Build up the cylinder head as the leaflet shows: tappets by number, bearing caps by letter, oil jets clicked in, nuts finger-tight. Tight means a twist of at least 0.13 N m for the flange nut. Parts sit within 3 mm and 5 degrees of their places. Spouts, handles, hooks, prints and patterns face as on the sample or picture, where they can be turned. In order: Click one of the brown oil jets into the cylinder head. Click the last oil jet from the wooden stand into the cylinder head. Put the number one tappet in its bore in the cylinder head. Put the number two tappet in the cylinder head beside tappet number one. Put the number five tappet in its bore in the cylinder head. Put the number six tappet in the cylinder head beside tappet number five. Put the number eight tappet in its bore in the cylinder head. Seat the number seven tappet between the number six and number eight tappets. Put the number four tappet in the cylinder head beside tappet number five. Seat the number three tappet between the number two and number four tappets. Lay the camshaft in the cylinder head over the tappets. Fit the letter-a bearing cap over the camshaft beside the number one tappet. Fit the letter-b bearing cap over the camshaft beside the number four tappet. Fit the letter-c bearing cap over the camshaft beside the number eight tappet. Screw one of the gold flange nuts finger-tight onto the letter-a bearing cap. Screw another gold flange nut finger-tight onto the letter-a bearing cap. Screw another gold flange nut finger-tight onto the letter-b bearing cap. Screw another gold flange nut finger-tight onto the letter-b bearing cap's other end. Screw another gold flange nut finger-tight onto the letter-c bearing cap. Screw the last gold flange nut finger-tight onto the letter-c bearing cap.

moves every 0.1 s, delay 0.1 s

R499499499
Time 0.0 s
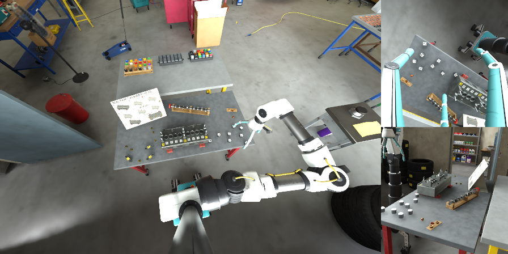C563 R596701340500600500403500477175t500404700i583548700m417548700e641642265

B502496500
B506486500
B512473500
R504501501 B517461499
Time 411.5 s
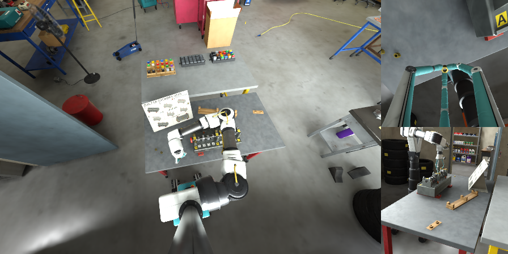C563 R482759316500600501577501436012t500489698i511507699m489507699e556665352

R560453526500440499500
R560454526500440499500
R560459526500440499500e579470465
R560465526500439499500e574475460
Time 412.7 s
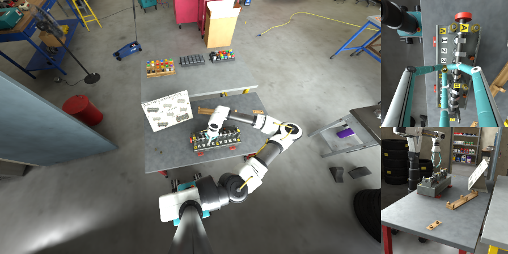C563 R541732344499600500522500598012t500489698i511507699m489507699e622646316

R544498520501454499500
R534502515501464499500
R521505509500477499500
R511505504500487499500
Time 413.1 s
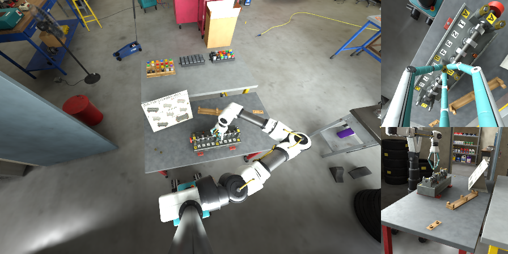C563 R555732351499600500472500596012t500489698i511507699m489507699e629649305

R504503501
hold
hold
R499499499t500511497i483491493m517489492
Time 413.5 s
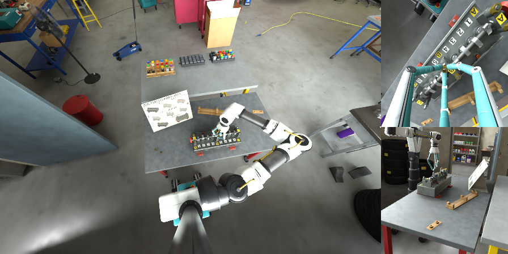C563 R557733352500600500465500594012t500489698i511507699m489507699e630650303

hold
hold
hold
hold
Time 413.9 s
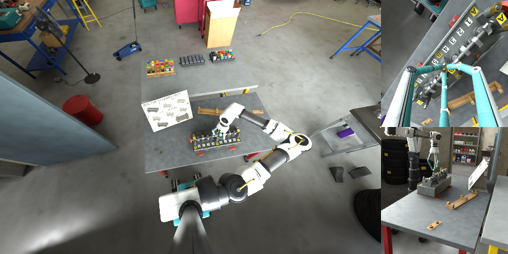C563 R557733352500600500465500594012t500488699i510507699m489506699e630650303

hold
hold
R499498498
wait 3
R499500499500494500500t500512496i484491493m517491493
R499502499500487500500
R499505498500482500500e502499496
R499507498500481500500
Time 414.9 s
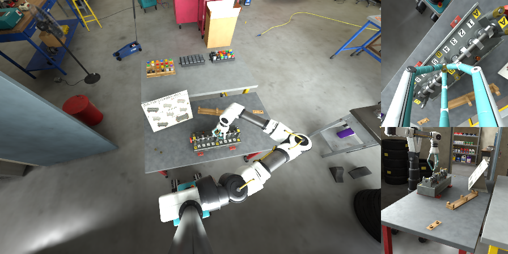C563 R557733352500600500457500590012t500488699i511507699m489506699e630650303

R499509498500486500500
R499509499500492500500
R499508499
R499505499
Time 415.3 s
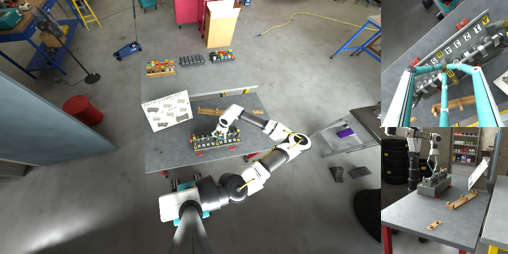C563 R557737351500600500444500583012t500488699i511507699m489506699e630650304

R499502499501503500500
R499500499501511500500
R498499499500531500500
R498499500500551500500
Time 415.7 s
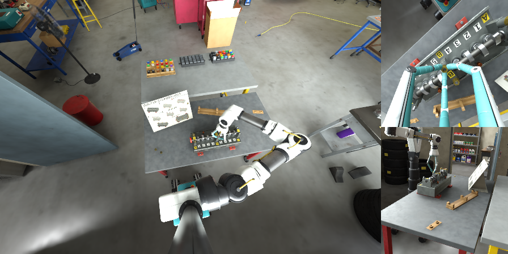C563 R557738352500600500450500586012t500488699i511506699m489507699e630651304

R498499500500566500500
R498499499500573500500e501500497
R498499499500575501500
R499499499500576501500
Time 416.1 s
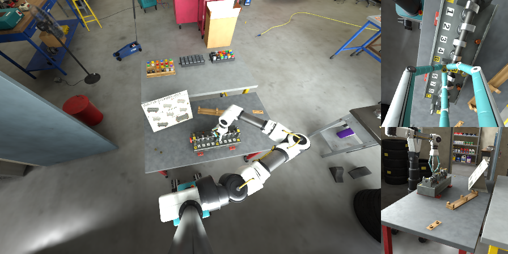C563 R557738352500600500520500598012t500488699i511506699m489507699e630651304

R499499499500576500500
R499499499500576500500
R499499499500576500500
R499499499500575500500
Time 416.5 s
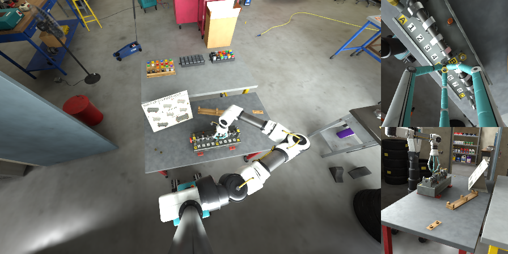C563 R557739352500600500587500549012t500488699i511506699m489507699e630652304

R499499499500575500500
R499499499500576500500i483492493m516489493
R499499499500576500500
R499499499500576500500
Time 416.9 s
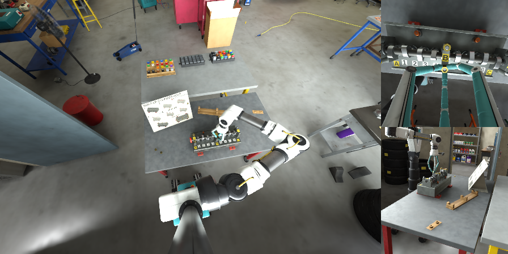C563 R557739352500600500594500466012t500488699i511506699m489507699e630653304

R499499499500576500500
R498499499500576500500
R498499498500576500500
R498499498500575500500
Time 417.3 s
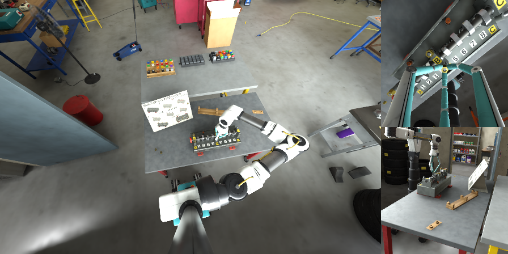C563 R557739352500600500535500406012t500489699i511506699m489507699e630654304

R498499498500575500500
R498499498500576500500
R498498499500576500500
R498498499500576500500
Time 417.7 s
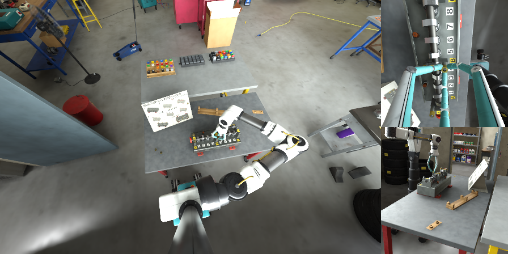C563 R557739352500600501452500412012t500488699i511506699m490507699e630655304

R498498499500576501500i482493493m515489493
R498498499500576501500
R498498499500576501500
R498498499500572500500
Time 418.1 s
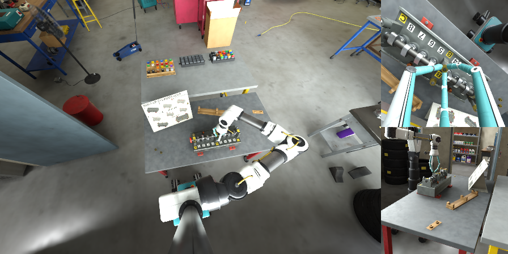C563 R557739352500600500402500479012t500488699i511506699m489506699e630655303

R498498499500552500500
hold
hold
hold
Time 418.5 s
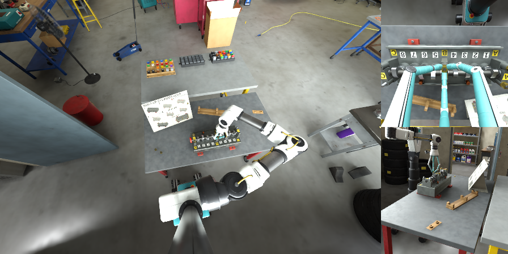C563 R557739352500600500406500534012t500488699i511506699m489506699e630656303

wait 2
R498498499500499500500t500506498i491496497m508495497
R498498499500498500500t500501500i500500501m501500500
R498498499500494500500t500499500i501501500m499500500
R499498499500488500500t500499500i501501500m499501500
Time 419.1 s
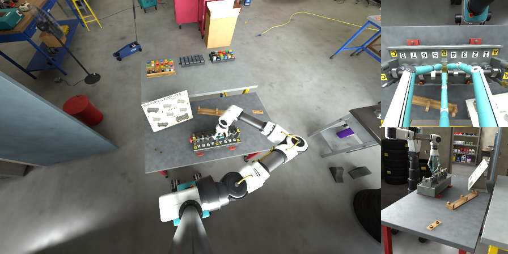C563 R556739352500600500406500534013t500487699i511506699m488506699e630656304

R499499499500469500500t500499499i502501499m498501499
R499499499500449500500t500498500i502501500m498502500
R499499499500434500500t500498500i502501500
R499498499500428500500t500498500m499501500
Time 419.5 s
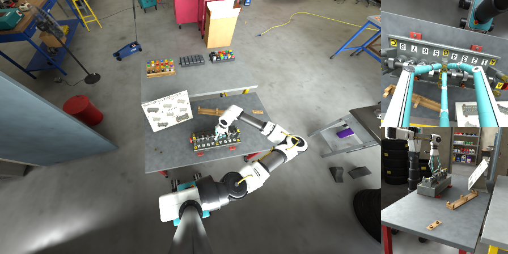C563 R556739352500600500400500506018t500484699i513507699m486507699e630656304

R499498499501426500500
R499498498501425500500e501499497
R499499498501425500500i501501500m499501500
R499498498500424499500m499501501
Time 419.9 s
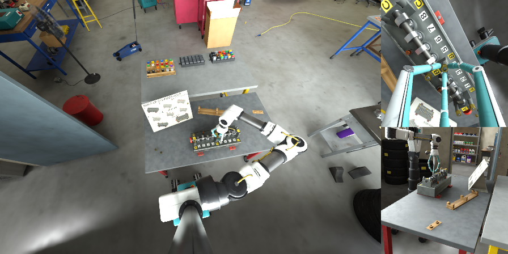C563 R557739352499600500428500431021t500482699i514508699m485508699e630657303

R499499499500425499500t500499500
R499498499500425500500i501501500
R499499499500425500500e503497497
R500498499501425500500
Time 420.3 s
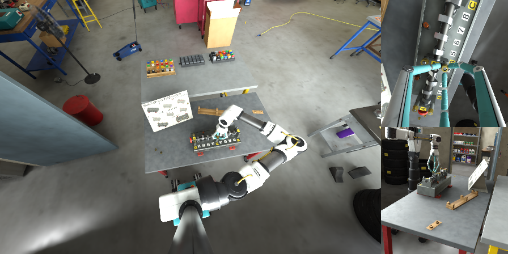C563 R557739352500600500505500400024t500481699i515509699m484509700e630657304

R499498499501424500500
R499498498500425500500
R499498498500425500500
R499498499500425500500
